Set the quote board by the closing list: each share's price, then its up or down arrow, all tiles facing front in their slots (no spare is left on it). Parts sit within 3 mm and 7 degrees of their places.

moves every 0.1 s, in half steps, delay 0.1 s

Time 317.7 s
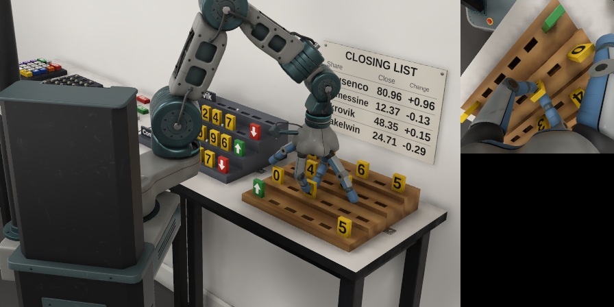C525 R549688613496600504572500570010t500485657i624500638m500515658r376500638e496578602

Rm500493499
Rt500504499m500492497
Rt500505498m500491496
Rt500506496m500494496
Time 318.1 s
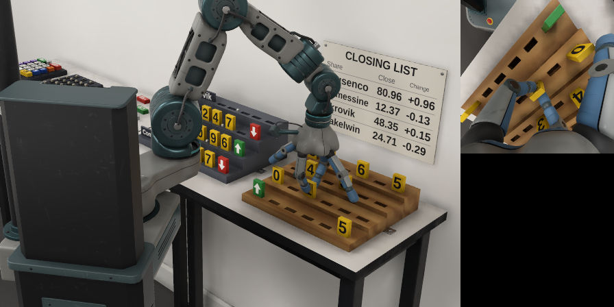C525 R549688613497600504572500570008t500485659i624500638m500512659r376500638e496578602

Rt500507494m500497497
hold
hold
hold
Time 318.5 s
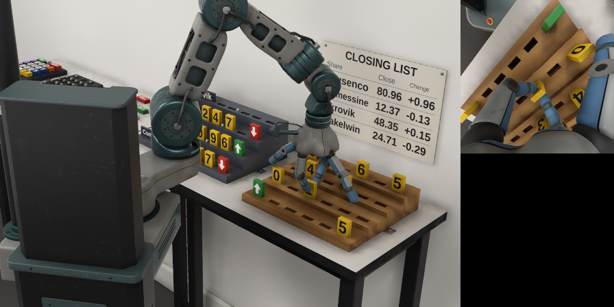C525 R549688613496600504572500570008t500487656i624500638m500514659r376500638e496578602

R500486500
R498468502
R491452514
R482442530
